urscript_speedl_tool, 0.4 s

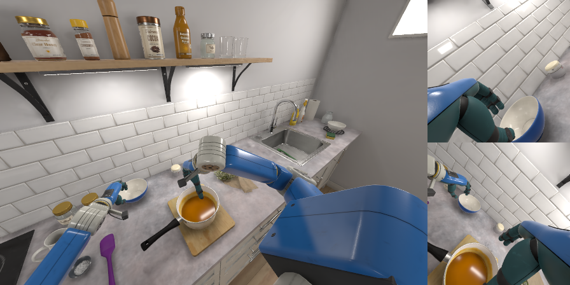R -75 402 362, 0 100 0, -55 0 84, 96, tips 15 -12 123, 21 106 124, 4 106 125. L -415 550 435, -12 86 50, 20 51 -84, 38, tips 15 -21 124, 21 -73 126, 4 -74 125. Base. Head -33 31. Camera 685, 0 52 85, 100 0 0

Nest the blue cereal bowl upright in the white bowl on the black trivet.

speedl(in_tool([0.000, 0.000, 0.000, 0.00, 0.00, 0.00]), a=5) # right
rq_move(0) # right
set_thumb([0.000, 0.000, 0.000]) # right
set_index([0.000, 0.000, 0.000]) # right
set_middle([0.000, 0.000, 0.000]) # right
speedl(in_tool([0.002, -0.004, 0.014, 0.02, -0.01, 0.02]), a=5) # left
rq_move(151) # left
set_thumb([0.000, 0.000, 0.000]) # left
set_index([0.000, 0.000, 0.000]) # left
set_middle([0.000, 0.000, 0.000]) # left
set_base([0.000, 0.000, 0.000])
set_head([0.00, 0.00])
